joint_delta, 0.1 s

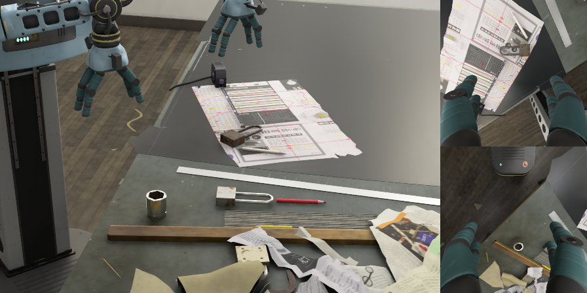R joints 100 12 -85 80 99 -98 -21, 475 5 220, 0 0 -100, 0 100 0, 112, tips 19 -66 131, 19 66 131, -19 66 131, -19 -66 131. L joints 10 102 4 109 -72 98 -63, 384 419 241, 2 -4 -100, 11 -99 4, 112, tips 19 66 131, 19 -66 131, -19 -66 131, -19 66 131. Torso joints 653. Camera 1807 -663 889, -71 52 -47, 58 81 2

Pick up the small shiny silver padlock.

R500500500499500499499500 L595440386475464487557500
